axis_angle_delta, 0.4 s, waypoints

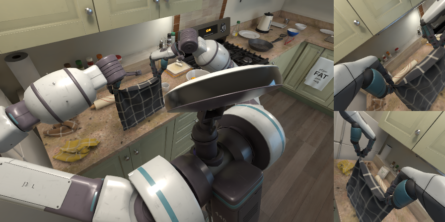R 614 -176 1264, 15 9 -99, 81 56 17, 0, tips 19 47 154, 30 62 155, 4 59 154. L 604 70 1267, 18 -3 -98, -97 18 -18, 0, tips 20 -47 153, 30 -65 155, 3 -60 154. Base. Camera -66 287 1796, 55 -45 -71, -60 -80 4

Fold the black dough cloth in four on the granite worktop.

right position: 0.0 0.0 0.0; gripper: 0.0; thumb: 0.7 3.8 -1.7; index: -0.2 -2.4 -1.2; middle: 0.3 -1.0 -0.6
left thumb: 0.6 -3.5 -1.6; index: -0.2 2.4 -1.2; middle: 0.3 1.0 -0.6
base: 0.0 0.0 0.0
